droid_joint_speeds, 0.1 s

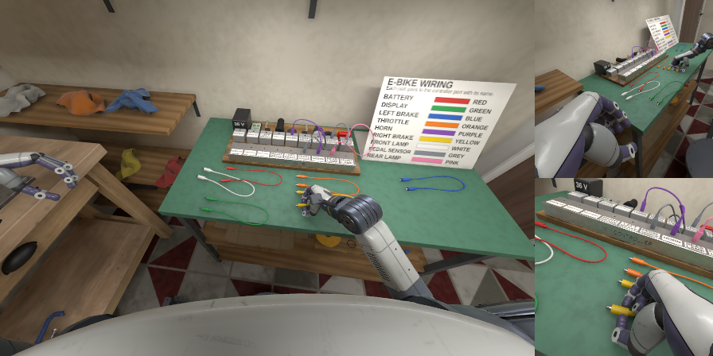R joints -7 27 -15 136 19 -75 49, 417 -139 -4, 6 43 -90, 99 -14 0, 4, tips 18 32 106, 19 58 108, 7 44 74, -10 40 66, -21 39 59. L joints 78 95 -81 83 146 -83 -49, 390 479 183, -25 -49 -84, -75 64 -15, 24, tips 15 -28 124, 21 -66 125, 4 -66 125, -12 -67 122, -27 -69 109. Torso joints 673. Base. Camera 125 -4 538, 61 -3 -79, -5 -100 0

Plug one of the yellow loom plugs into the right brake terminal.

[0.00, 0.00, 0.00, 0.00, 0.00, 0.00, 0.00, 1.00, 0.001, 0.001, -0.019, -0.008, 0.010, -0.018, 0.000, 0.000, 0.000, 0.000, 0.000, 0.000, 0.000, 0.000, 0.000, 0.00, 0.00, 0.00, 0.00, 0.00, 0.00, 0.00, 0.76, 0.000, 0.000, 0.000, 0.000, 0.000, 0.000, 0.000, 0.000, 0.000, 0.000, 0.000, 0.000, 0.000, 0.000, 0.000, 0.000, 0.000, 0.000, 0.00]
